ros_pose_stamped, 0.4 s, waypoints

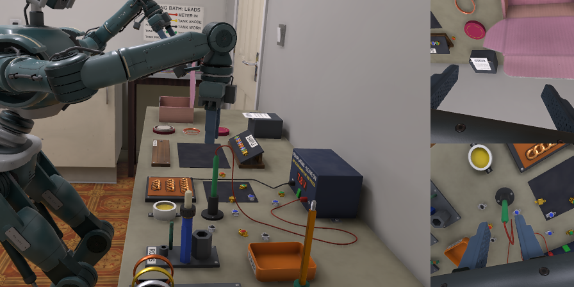R 539 -392 192, -1 -2 -100, 21 98 -2, 34. L 391 444 318, 59 -10 -80, 21 98 3, 110. Base. Camera 509 -1278 454, 4 95 -30, 100 -2 6
right_pose: {position: {x: 0.5393, y: -0.3917, z: 0.1925}, orientation: {x: -0.105, y: -0.994, z: 0.009, w: 0.003}}
right_gripper: {position: 0.0337}
left_pose: {position: {x: 0.3909, y: 0.4442, z: 0.3176}, orientation: {x: 0.103, y: 0.944, z: -0.018, w: 0.314}}
left_gripper: {position: 0.1100}
base: {forward: 0.0000, left: 0.0000, turn_left: 0.000}

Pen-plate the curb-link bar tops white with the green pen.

right_pose: {position: {x: 0.5534, y: -0.3942, z: 0.1405}, orientation: {x: -0.105, y: -0.994, z: -0.003, w: 0.005}}
left_pose: {position: {x: 0.3909, y: 0.4441, z: 0.3177}, orientation: {x: 0.103, y: 0.944, z: -0.018, w: 0.314}}
base: {forward: 0.0001, left: -0.0001, turn_left: 0.000}
